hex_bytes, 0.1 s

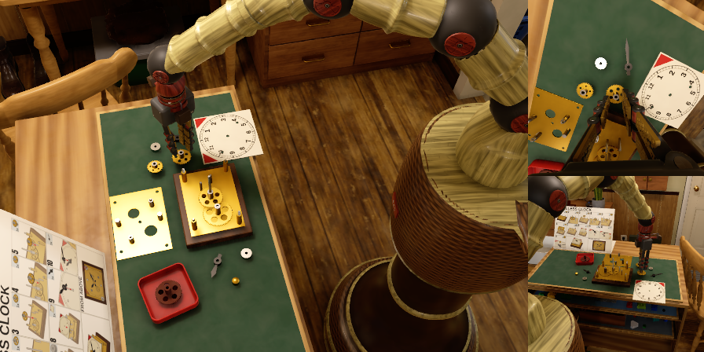R -185 1140 878, 0 100 0, 76 0 65, 25. Base. Camera 1220, 2 82 57, 100 -3 0

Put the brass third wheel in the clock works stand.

7FF7FE83C800800800CE9800800800
